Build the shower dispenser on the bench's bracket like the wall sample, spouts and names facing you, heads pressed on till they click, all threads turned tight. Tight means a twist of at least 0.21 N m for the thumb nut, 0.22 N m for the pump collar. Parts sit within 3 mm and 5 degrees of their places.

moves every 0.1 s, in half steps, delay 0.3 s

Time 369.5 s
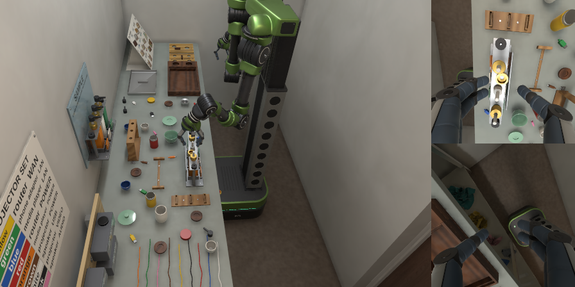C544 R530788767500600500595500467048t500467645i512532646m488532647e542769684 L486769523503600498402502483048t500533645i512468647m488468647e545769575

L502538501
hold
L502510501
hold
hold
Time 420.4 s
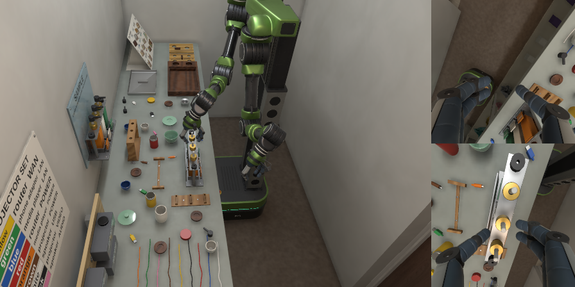C544 R486772535504600502591495541042t500470645i512529646m488529647e522733623 L557771475500600500414500448042t500530646i512471646m488471647e560764554

R397482622500520500500
R389482631500520500500
R387482635500520500500
R387480635502518501500
R385480634502520501500
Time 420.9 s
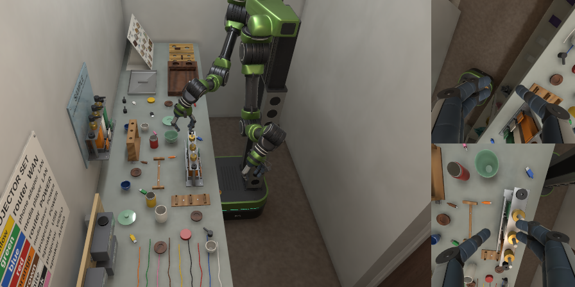C544 R469766555504600501595496530042t500470645i512529646m488529647e516741633 L557771476500600500414500448042t500530646i512471646m488471647e560764554

R385480636502520501500
R385480636500520500500
R385480636500518500500
R385480636500518500500
R385480636502520501500
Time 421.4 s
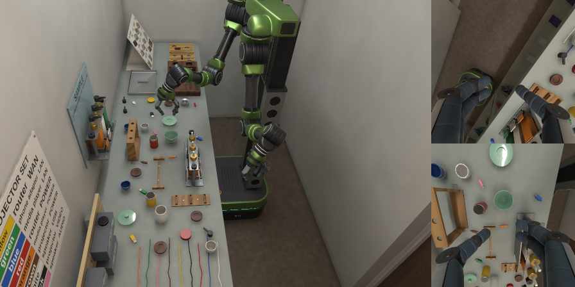C544 R448762578504600501598496518042t500470645i512529646m488529647e506746645 L557771475500600500414500448042t500530646i512471646m488471647e560764554

R386482637502520501500
R385482636502520501500
R385482636500520500500
R385484636500520500500
R385484636500520500500
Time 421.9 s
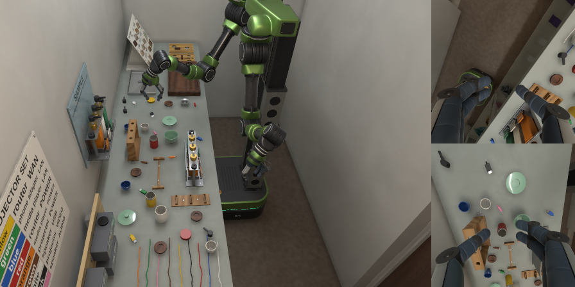C544 R423759607505600500600495504042t500470645i512529646m488529647e495746655 L557771475500600500414500448042t500530646i512471646m488471647e560764554

R386484637500520500500
R386484637502520501500
R386484637501520503500
R385484636501520503500
R385482636499520502500
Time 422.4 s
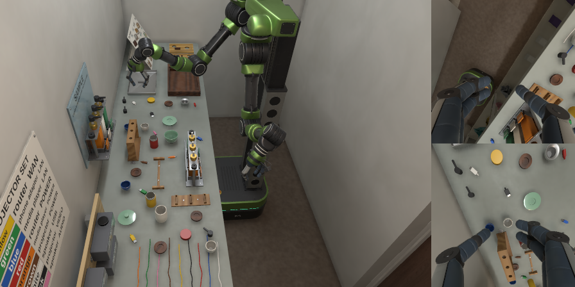C544 R400756633506600499599494490042t500470645i512529646m488529647e482741665 L557771476500600500414500448042t500530646i512471646m488471647e560764554

R388482633500518500500
R394486627500518500500
R411498607500516500500
R432512584501514503500
R459526555501510503500
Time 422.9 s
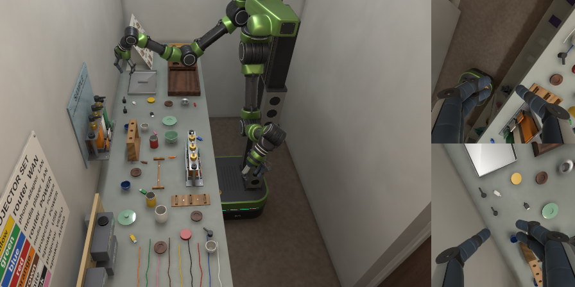C544 R379753657506600499598494479042t500470645i512529646m488529647e468730676 L557771476500600500414500448042t500530646i512471646m488471647e560764554

R479534532
R492530514
hold
hold
hold
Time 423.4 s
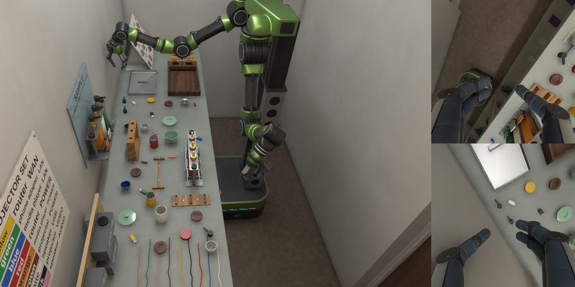C544 R368757670506600499596494471042t500470645i512529646m488529647e464725681 L557771476500600500414500448042t500530646i512471646m488471647e560764554

L503498504
R502500501
hold
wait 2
R503504504 L501504503
R503512504e497512501 L501512503e498514499
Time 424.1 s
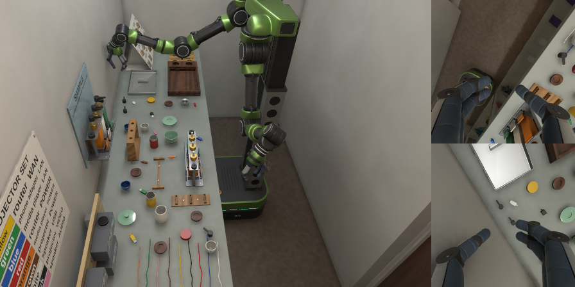C544 R368759670505600499596495471042t500470645i512529646m488529647e464725681 L557771476500600500414500448042t500530646i512471646m488471647e560764554

R503526504e497526501 L501526503e498528499
R503540504e498540499 L501540503e499544497
R501552503e498550499 L502552501e498552499
R502564501e500556500 L502564501e498558504
R504566502e500558500 L504566502e498560504
R504566502e500558500 L503564504e497560505
